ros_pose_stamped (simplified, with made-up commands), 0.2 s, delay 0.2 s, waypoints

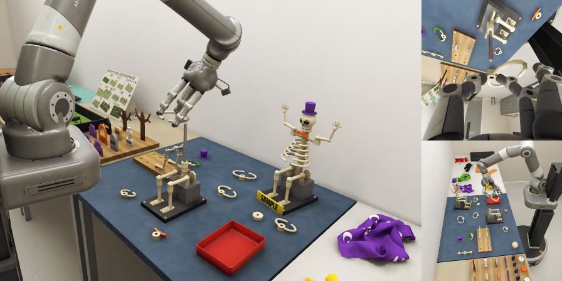R 488 117 347, -30 37 -88, -82 -57 4, 18, tips 0 -22 175, 30 94 177, 0 19 177, -30 94 176. Base. Camera -13 -755 636, 54 76 -37, 82 -56 5
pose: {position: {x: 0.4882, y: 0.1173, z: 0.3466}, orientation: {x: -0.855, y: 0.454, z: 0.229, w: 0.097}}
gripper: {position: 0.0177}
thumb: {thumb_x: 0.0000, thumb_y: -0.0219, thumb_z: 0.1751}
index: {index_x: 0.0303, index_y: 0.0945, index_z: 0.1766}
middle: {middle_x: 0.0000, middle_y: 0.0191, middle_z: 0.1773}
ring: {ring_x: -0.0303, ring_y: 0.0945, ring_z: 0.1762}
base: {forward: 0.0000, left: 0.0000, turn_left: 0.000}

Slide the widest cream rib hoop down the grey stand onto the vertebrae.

pose: {position: {x: 0.4992, y: 0.1040, z: 0.3347}, orientation: {x: -0.843, y: 0.476, z: 0.227, w: 0.103}}
gripper: {position: 0.0039}
thumb: {thumb_x: 0.0000, thumb_y: -0.0076, thumb_z: 0.1704}
index: {index_x: 0.0303, index_y: 0.0941, index_z: 0.1768}
middle: {middle_x: 0.0000, middle_y: -0.0022, middle_z: 0.1690}
ring: {ring_x: -0.0303, ring_y: 0.0942, ring_z: 0.1767}
